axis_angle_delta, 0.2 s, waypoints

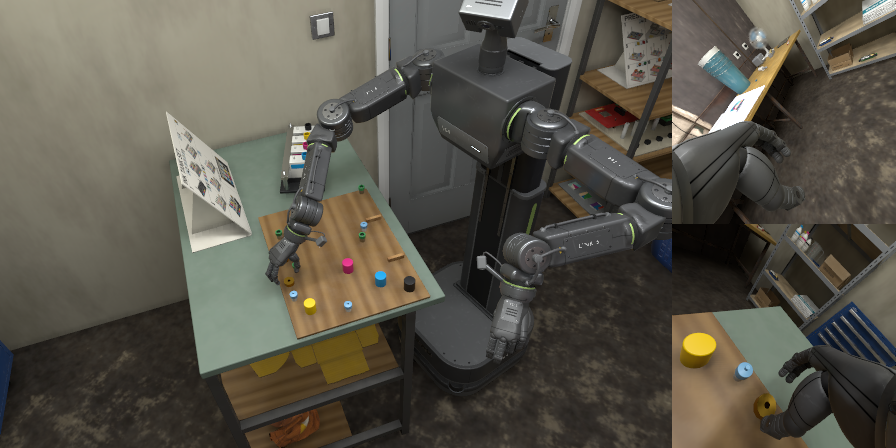R 674 -72 59, 0 0 -100, 100 1 0, 51, tips 13 8 105, 20 71 105, 6 71 105, -8 34 55, -18 33 50. L 471 485 229, 0 -1 -100, -83 -57 0, 39, tips 13 -13 104, 19 -64 105, 5 -65 105, -9 -34 56, -18 -33 50. Base. Camera 993 828 1127, -35 -64 -69, -84 54 -7

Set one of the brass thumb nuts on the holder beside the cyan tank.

right position: 0.1 -0.1 0.0; gripper: 5.1; thumb: 0.0 -0.1 0.0; index: 0.0 0.0 0.0; middle: 0.0 0.0 0.0; ring: 0.0 0.0 0.0; little: 0.0 0.0 0.0
left position: 0.0 -0.2 0.0; rotation: 0.20 -0.11 -0.97 0.2; gripper: 3.8; thumb: 0.0 0.0 0.0; index: 0.0 0.0 0.0; ring: 0.0 -0.1 -0.1; little: 0.1 0.0 -0.2
base: 0.0 0.0 0.1
